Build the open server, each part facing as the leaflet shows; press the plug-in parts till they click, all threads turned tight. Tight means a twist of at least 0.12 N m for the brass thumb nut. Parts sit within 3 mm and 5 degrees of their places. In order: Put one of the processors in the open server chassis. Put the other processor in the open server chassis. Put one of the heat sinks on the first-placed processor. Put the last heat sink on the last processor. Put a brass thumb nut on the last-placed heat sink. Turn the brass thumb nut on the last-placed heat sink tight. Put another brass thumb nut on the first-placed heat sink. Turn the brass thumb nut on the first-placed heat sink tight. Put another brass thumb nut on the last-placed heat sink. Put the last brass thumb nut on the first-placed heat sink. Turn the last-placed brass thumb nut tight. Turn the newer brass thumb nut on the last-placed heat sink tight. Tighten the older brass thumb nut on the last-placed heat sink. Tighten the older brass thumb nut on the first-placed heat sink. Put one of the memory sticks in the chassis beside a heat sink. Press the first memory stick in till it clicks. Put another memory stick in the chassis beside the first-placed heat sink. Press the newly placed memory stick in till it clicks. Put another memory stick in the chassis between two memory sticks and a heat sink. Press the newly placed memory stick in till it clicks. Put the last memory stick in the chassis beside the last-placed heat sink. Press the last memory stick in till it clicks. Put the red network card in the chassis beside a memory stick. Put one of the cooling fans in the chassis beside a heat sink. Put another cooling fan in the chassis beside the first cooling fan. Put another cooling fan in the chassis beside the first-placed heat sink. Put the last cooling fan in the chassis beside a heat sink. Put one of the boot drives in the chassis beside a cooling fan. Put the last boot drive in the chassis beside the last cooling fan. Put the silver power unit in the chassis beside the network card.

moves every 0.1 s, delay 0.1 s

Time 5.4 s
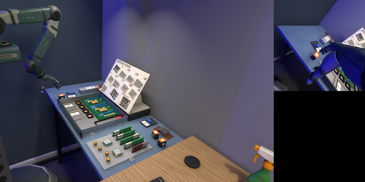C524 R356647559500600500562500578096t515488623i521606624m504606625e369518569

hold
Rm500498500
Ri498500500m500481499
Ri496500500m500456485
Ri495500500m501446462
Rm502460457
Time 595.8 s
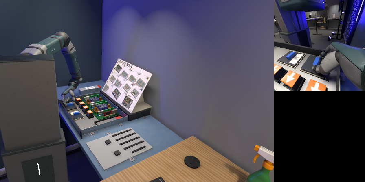C524 R395667546541572444420499440017t515525624i514570625m507545563e386555552

R500500500500500500500
hold
hold
hold
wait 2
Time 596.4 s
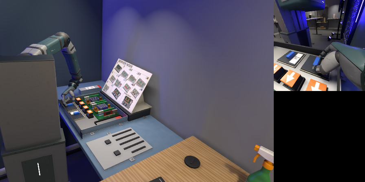C524 R395667546541572444420499440017t515525624i514570625m507545563e386555552

hold
R500504500
R500508499
R500510499
R500513498
R501513497
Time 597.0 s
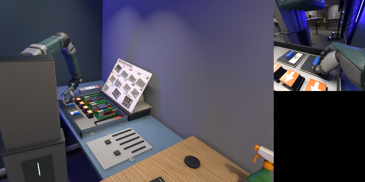C524 R394667547541572444420499440017t518525624i516570625m507545563e386556552

hold
hold
R501510497
R501505498
R502500499
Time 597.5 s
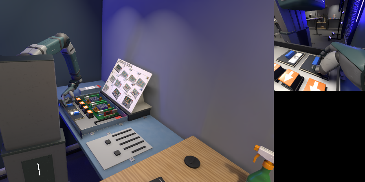C524 R394668547541572444420499440017t518525624i516569625m507545563e386556552

R502499499
hold
Rt502524492
hold
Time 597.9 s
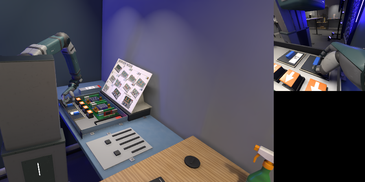C524 R395667546541572444420499440017t516526624i514571625m507545563e386555552

Rt502518495i503482495
Rt501506499i501494499
R500500500t500499500i500501500
Rt500497500i500502500
Rt500496500i500503500
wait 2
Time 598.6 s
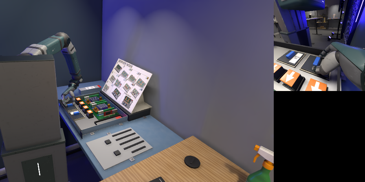C524 R395667546541572444420499440023t515522624i514575625m507545563e386555552

Rt500497500i500499500m500500501
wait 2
R500499500
R500492500
R500485500i500501500m500499503
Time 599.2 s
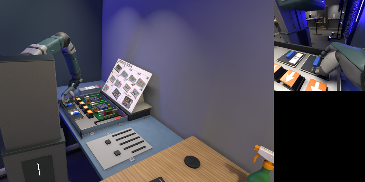C524 R394666546541572444420499440025t515519624i514574625m507545564e386554551

R500482500m500499505
R500483500i501501500m500500506
R500489500m500500506
R500496500m500500505
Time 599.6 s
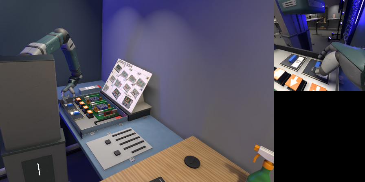C524 R394659546541572444420499440025t515519624i515575625m507544571e386548550

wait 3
Rm500500501
hold
hold
R500500499503496505500t500504500i500496500
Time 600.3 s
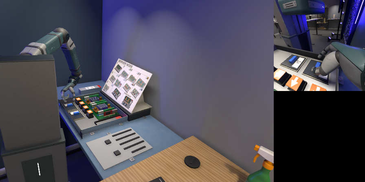C524 R394659546541572444420499440025t515519624i515575625m507544574e386548550

R500500498507493509500
R500499497509491512500t500504500
R501499497509489513500t500503500i500497500
R501499498510489513500t500503500i500497500
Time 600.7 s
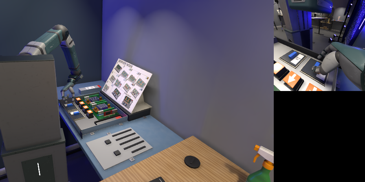C524 R394660546535584459429495430019t516523624i515571625m507544574e386542547

R501500498510489512500t500503500i500497500
R501500497510488512500t500503500i500497500
R501500497510488512500t500503500i500497500
R501500497510488511500t499503500i499497500
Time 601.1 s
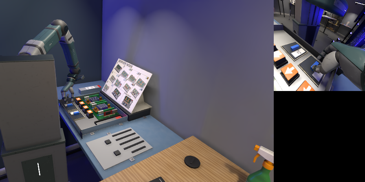C524 R394660546524594478443495418014t516527624i516567625m507544574e387534543

R501501497509488510500t499498500i499497500
R500501497509488510500i500496500
R500500498508489508500i501496500
R500500499505494505500i500496500
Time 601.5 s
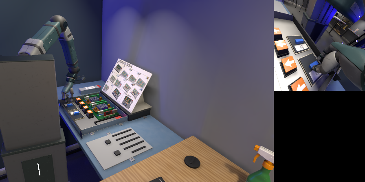C524 R394661545513599495459501409013t515525624i515563625m507544574e387529540

Ri500496500
R500500500500500500500i500496500
Ri500496500
R500500500i500496500
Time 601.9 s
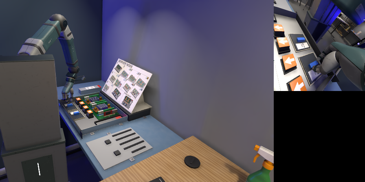C524 R394661545512599496461501408011t515525624i516558625m507544574e387528540

Ri500496500
Ri500495500
Ri500495500
Rt501504500i501497499
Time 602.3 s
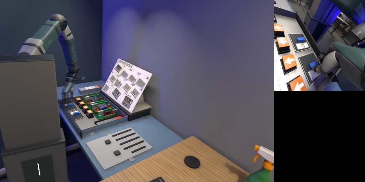C524 R394661545512599496461501408009t515525624i516553626m507544574e387528540

Rt501513498i502489496m500500498
Rt500506500i500498499m499500500
Rt500504500
R503503501500501500500t500503501m500500501
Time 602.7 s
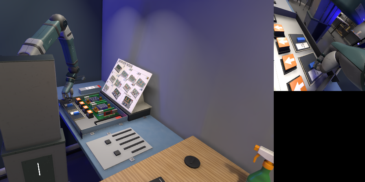C524 R394661545512599496461501408000t515532624i518545624m506544574e387528540

R506507503500502500500t500504501i499505502
R505512503t500505500
R502514501t500507499
R500513499t500505499i500496499
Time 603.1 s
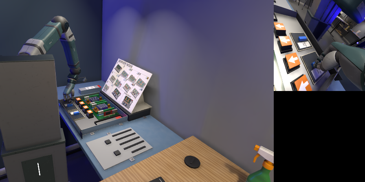C524 R396663546512599496459501409000t515534625i517547624m506544574e389531541

Rt501515495i502487494m500500498
Rt502525490i504479489m500500497
R501512500t503529488i504476487m500500497
R501504500m500500497
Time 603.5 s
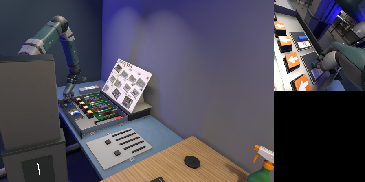C524 R396664546512599497459502409000t515536624i519544623m506544571e389531541

R500492500m500500497
R499489500m500500497
R500492499t505527489i503484491m500500497
Rt506526490m500500497
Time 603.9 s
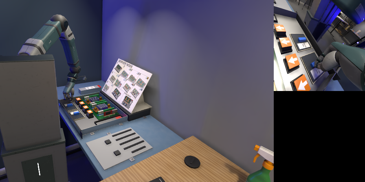C524 R396661546512599496459501409000t512536624i518543623m506544568e389528539

Rt506524491i503485492m500500497
Rt505521492i502486493m500500497
Rt505518493i503488494m500501498
Rt504512496i502493497m500500497
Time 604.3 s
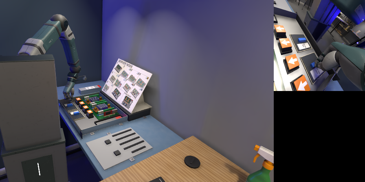C524 R396660546512599496459501409000t512538624i518545624m506544564e389528539

Rt503506498i501499499m500501497
Rt502501499i500502500
Rm500500502
Ri500501500m500499504
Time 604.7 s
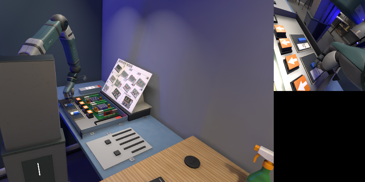C524 R396660546512599496459501409000t513537624i518549624m506545562e389528539

R500505500m500499505
R500512501
R500516500t501501501i499503501m500500509
R500516499
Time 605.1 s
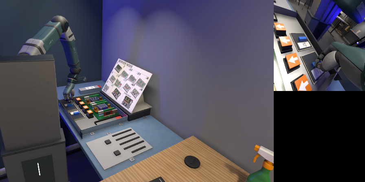C524 R396663546512599496459501409000t514538623i519550625m506544569e389531541

R499517498i499502501
R499518498t501502501
hold
R501518498t500503501i499502501
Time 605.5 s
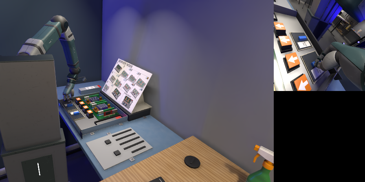C524 R396663546513599498459503409000t515539624i518550625m506544574e389530541

R500501501500500500500t500503500i499501500
Rt502511496i501491496m500500498
Rt503521491i503479491m500500497
R501501500t504527488i505474488m500500497
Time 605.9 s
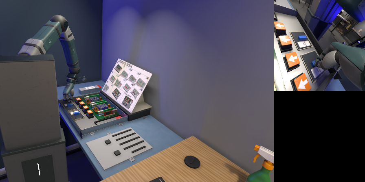C524 R395663547513599498459504409000t514541624i518550625m506544572e388530540

Rt504526488m500500497
R500498500t502512497i501491497m500500497
R500491500t503509498i501495498m500500497
R500484500t503506499i500499500
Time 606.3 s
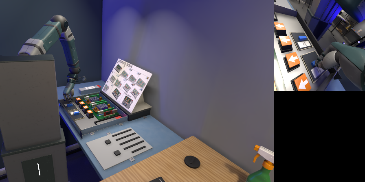C524 R396661547513599498459503409000t512541625i517549625m506544569e388529540

R500482500t505526489i504478489
R500486500t505528488i505475488m500500498
R500493500t506525489m500500497
R500498500t506515494i503485494m500500497
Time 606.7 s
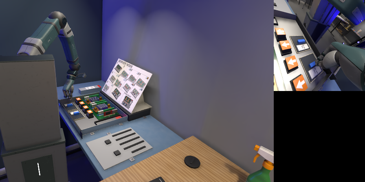C524 R396656547513599498459503409000t510543624i517548625m506544566e388524537

Rt505498500i500503501
Ri501504501m500500503
Ri501503501m500499506
Rt502505498i501498499
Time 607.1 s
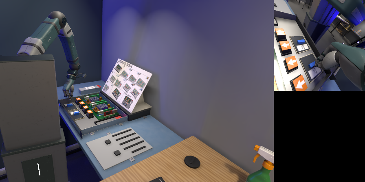C524 R396656547513599498459503409000t512540624i518550625m506544568e388524537

Rt502505499i500499500m500500503
hold
Rt502503499i500501500
Rt502504499
Rt502503499
Rt502503499i500502500m500500501
hold
Rt502503499m500500501
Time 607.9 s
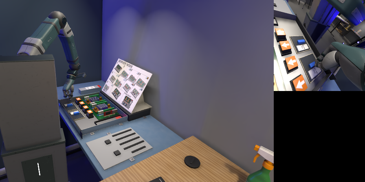C524 R396656547513599498459503409000t512539624i518549625m506544572e388524537

Rm500500501
hold
hold
Ri500502500
Rm500500499
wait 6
Rt501503499
hold
hold
hold
hold
Ri501502501
hold
Ri500502500
R500503500t502507497i501496498m500500499
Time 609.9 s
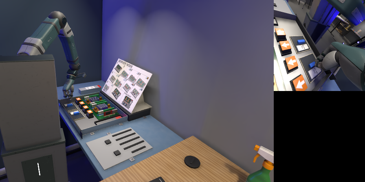C524 R396656547513599498459503409000t512540624i519551626m506544571e388524537

R500510499499500501500t503516493i503487493m500500497
R500515499498500501500t502509496i501495497m500500497
R501516499498500501500t501501500i497504501m500500497
R501515499m500500497
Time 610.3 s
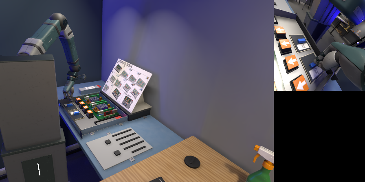C524 R396661546512599495459501409000t511546621i521547624m506544568e389529540

R500514498t502497501i498504501
R500513499m500501500
R500517500t504502500i500499500m500500501
R500519500t506513496i502490495
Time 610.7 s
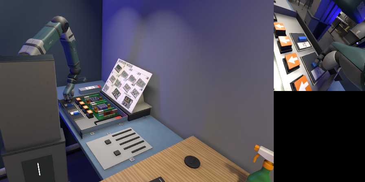C524 R396663545512599495459500409000t510544621i519547624m506544567e389531541

R501501502t507522491i503481490m500500499
Rt506521492m500501498
Ri500490495m500500497
R499499499i503488493m500500497
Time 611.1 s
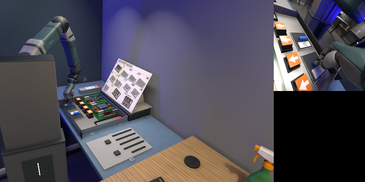C524 R396664546511599495459500409000t509553619i519539621m506545566e389531541

Rt508514494
Rt508515494m500500498
R500495500t508514494
R500488500t507507499i502496497m500501497
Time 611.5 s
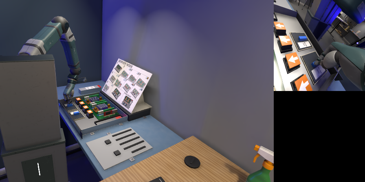C524 R396663546512599495459500409000t509553620i519539620m506545564e389531541

R500484500t506500502i501503500
R500482500t505494504i500509503
R500487500i501508503m500499501
Rt505495503m500498503
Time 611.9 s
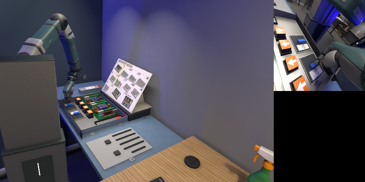C524 R396657546512599496459501409000t508551622i519543621m506547562e388525537

R500499500t504496502i501505502m500498504
Rm500498504
Rt503496501
Ri501504502m500499503
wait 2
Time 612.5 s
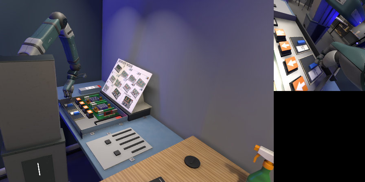C524 R396656546512599495459501409000t509550622i520544622m506544567e388525537

R500507500i501504502
R499515501t501495501
R499517501i501504502
R500516501
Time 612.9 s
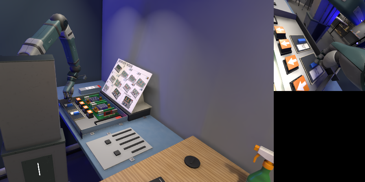C524 R396662546512599495459500409000t509548622i521546623m506544568e389529540

R500514499
R500513499
R500516498t502501500i502498499m500500501
R500520497t503509497i500487494m501500500
